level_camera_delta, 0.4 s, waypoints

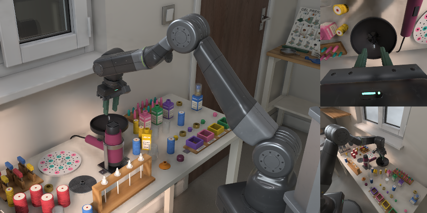R -183 692 1303, -12 99 12, -70 0 -71, 34. Base. Camera 831, 1 46 89, 100 -2 0

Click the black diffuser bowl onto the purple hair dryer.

R497522503500500500500 B500500500
